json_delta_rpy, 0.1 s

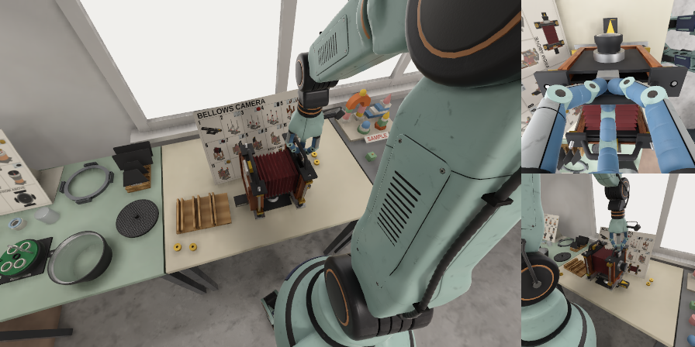R 358 -129 277, 2 -5 -100, -72 69 -5, 3, tips 0 -10 146, 8 4 146, -9 5 147. Base. Camera 33 177 771, 50 -26 -83, -46 -89 0

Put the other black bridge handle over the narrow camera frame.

{"arm": {"position": {"x": 0.0, "y": 0.0, "z": -2.4}, "grip": 0.01}}
